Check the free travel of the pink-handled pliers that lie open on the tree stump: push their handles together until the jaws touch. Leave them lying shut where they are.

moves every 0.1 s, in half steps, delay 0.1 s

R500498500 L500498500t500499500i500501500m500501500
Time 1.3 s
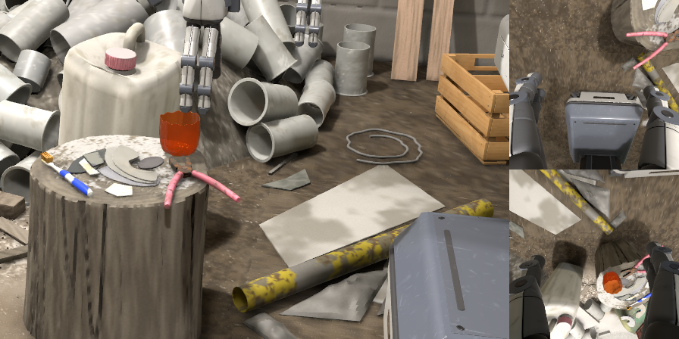C523 R531587617500600500486500401126t500425646i512574647m488574647e552529605 L489585522501600499514501599126t500575645i512426647m488426647e512526515

L500502510500508500500t500495500i500505500m500505500
R502498499 L499508526500520500500
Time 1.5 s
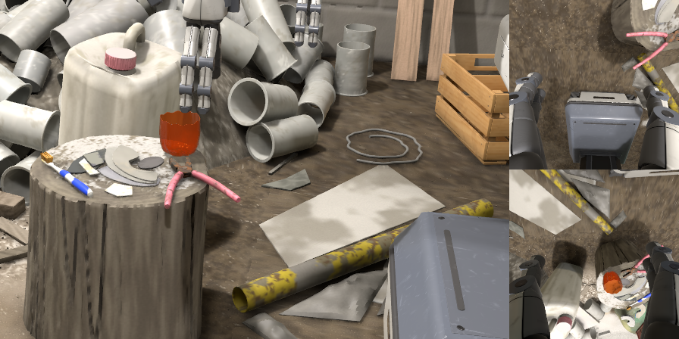C523 R531587617500600500486500401126t500425646i512574647m488574647e552529605 L489586523501600499516501599126t500574646i512428647m488428647e512527516

L498518544500528500500t500495500i500505500m500505500
L494526559500534500500t500496500i500504500m500504500
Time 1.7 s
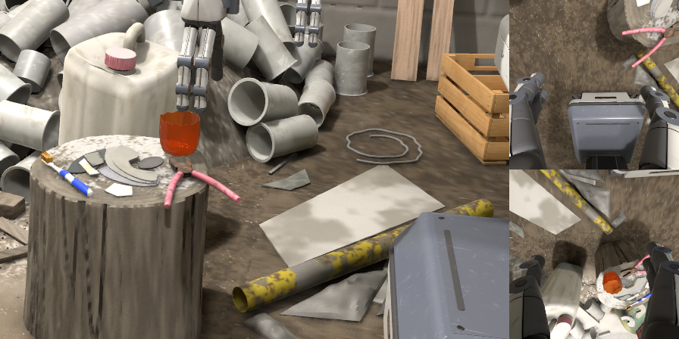C523 R531587617500600500486500401126t500425646i512574647m488574647e552529605 L488587526501600499523501597123t500571646i512431647m488431647e512527517

L495532566501536502500t500499500i500501500m500501500
L495536566501536502500t500492503i500507502m500507502
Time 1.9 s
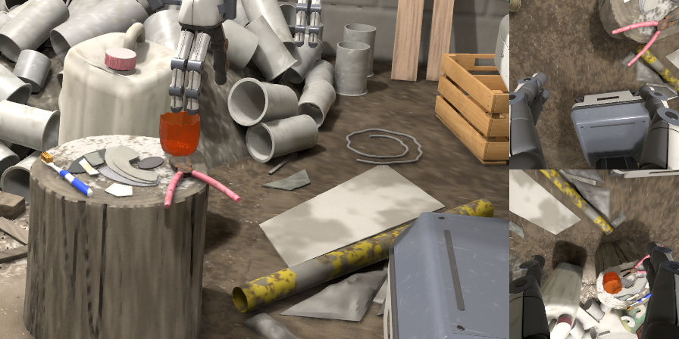C523 R531587617500600500486500401126t500425646i512574647m488574647e552529605 L487591534501600499539501592117t500568646i512433647m488433647e511531526

L493540565501536502500t500499500i500501500m500501500
L493540565500536500500t500493501i500506501m500506501
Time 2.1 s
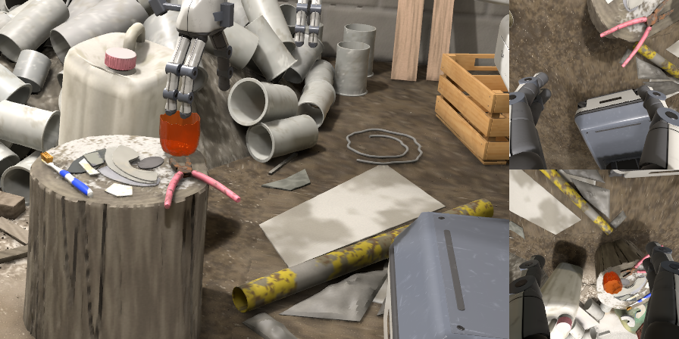C523 R531587617500600500486500401126t500425646i512574647m488574647e552529605 L487595540500600499548501588114t500566647i512435648m488435648e510533529

L495544561500536500500t500485502i500512502m500512502
L496548558503536500500t500498500i500501500m500501500
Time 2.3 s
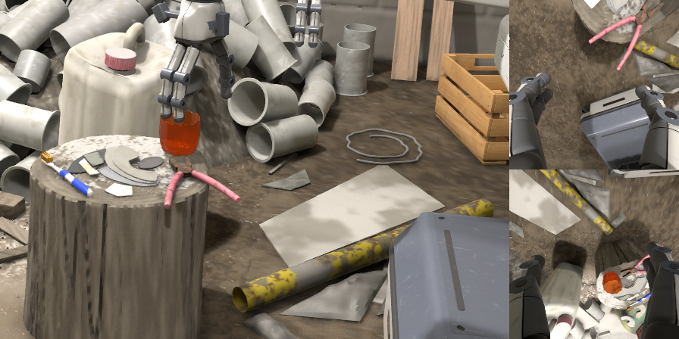C523 R531587617500600500486500401126t500425646i512574647m488574647e552529605 L486600547500600499559501580109t500563647i512437648m488437648e509537535

L495552554503536500500t500506498i500495498m500495498
L496554548501536502500i500492498m500492498
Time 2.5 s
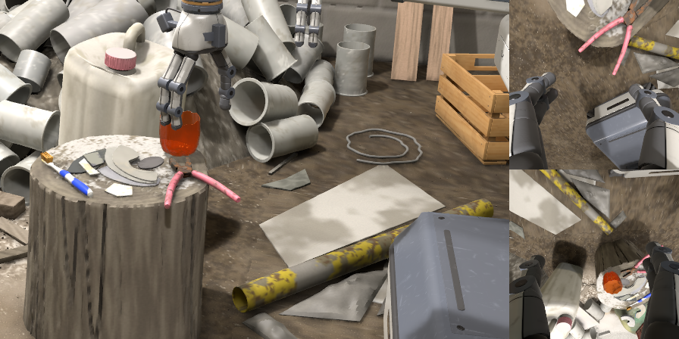C523 R531587617500600500486500401126t500425646i512574647m488574647e552529605 L485607554500600499572500569103t500560647i512440648m488440648e507544543

L497560542501536502500
L496564538501536502500
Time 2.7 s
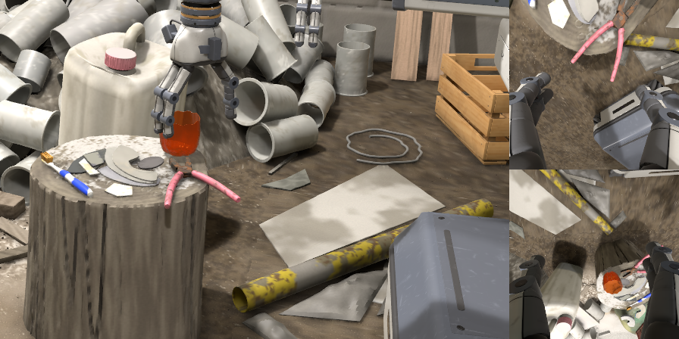C523 R531587617500600500486500401126t500425646i512574647m488574647e552529605 L485614559500600499581500559114t500566646i512435647m488435647e507549547

L497562532500536500500
L500556523500536500500
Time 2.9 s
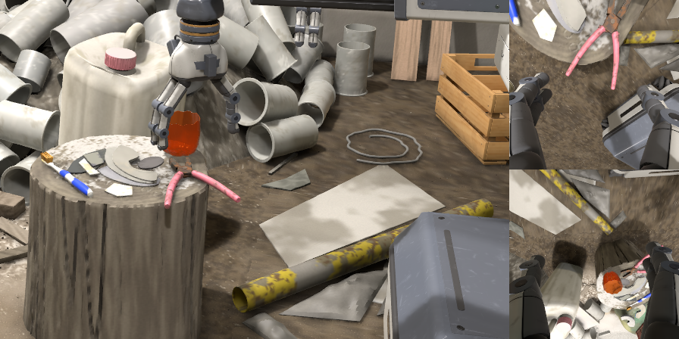C523 R531587617500600500486500401126t500425646i512574647m488574647e552529605 L484621563500600499588500547114t500567645i512435647m488435647e506555550

L500546513501532502500
L500534507501526502500
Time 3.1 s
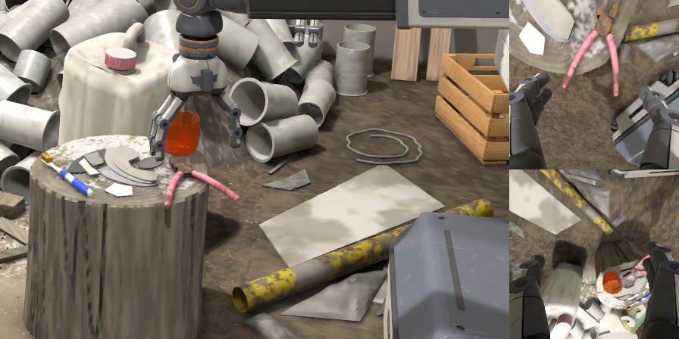C523 R531587617500600500486500401126t500425646i512574647m488574647e552529605 L484626564500600500593500535115t500567645i512435647m488435647e505560552

L501520504500516500500
hold
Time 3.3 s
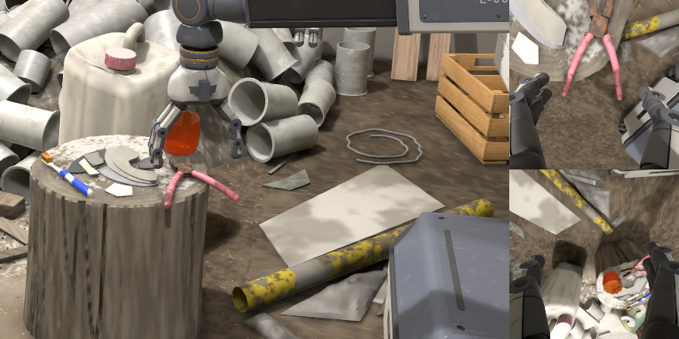C523 R531587617500600500486500401126t500425646i512574647m488574647e552529605 L484629565500600500595500530115t500567645i512435647m488435647e505562552

L500500500
hold
